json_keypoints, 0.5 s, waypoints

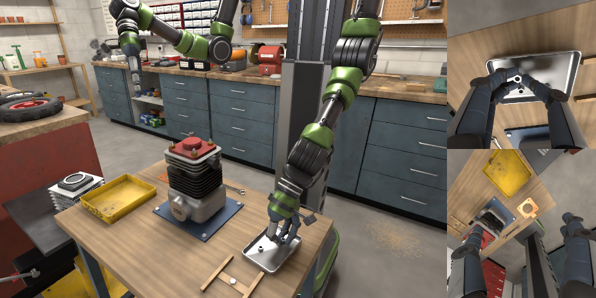R 535 -334 385, 0 0 -100, -59 -81 0, 126, tips 0 -75 146, 12 74 147, -12 74 147. L 540 192 28, 0 0 -100, 96 -30 0, 1, tips 0 7 145, 12 -13 147, -12 -9 147. Base. Camera 1027 395 549, -70 -56 -44, -61 79 -4
{"right": {"points": [535.1, -334.2, 504.9, 578.3, -275.4, 384.9, 492.1, -393.4, 385.0], "thumb": [0.0, -74.9, 145.6], "index": [11.5, 73.7, 146.7], "middle": [-11.5, 73.7, 146.7]}, "left": {"points": [540.8, 192.2, 148.4, 550.4, 189.3, 28.3, 530.3, 195.5, 28.4], "thumb": [0.0, 7.2, 145.3], "index": [11.5, -13.0, 146.8], "middle": [-11.5, -8.9, 146.7]}, "base": [0.0, 0.0, 0.000]}

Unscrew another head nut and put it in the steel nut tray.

{"right": {"points": [534.7, -334.1, 505.1, 578.0, -275.3, 385.2, 491.9, -393.3, 385.1], "index": [11.5, 73.6, 146.7], "middle": [-11.5, 73.6, 146.8]}, "left": {"points": [540.6, 192.5, 141.4, 549.8, 189.9, 21.4, 530.7, 195.8, 21.5], "thumb": [0.0, 2.0, 143.2], "index": [11.5, -6.9, 144.7], "middle": [-11.5, -5.7, 145.6]}, "base": [0.2, 0.0, 0.000]}
